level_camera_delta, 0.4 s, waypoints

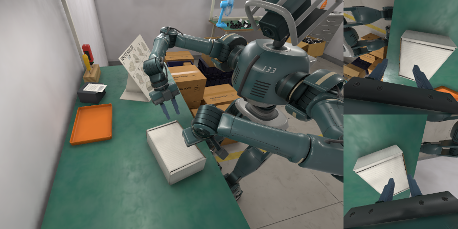R 19 473 540, 38 89 -26, 87 -24 44, 35. L 109 469 395, 6 89 44, -93 21 -31, 68. Base. Camera 632, 2 66 75, 100 -3 0

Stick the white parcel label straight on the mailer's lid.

R412490531519518528499 L512484475488552513500 B500500500
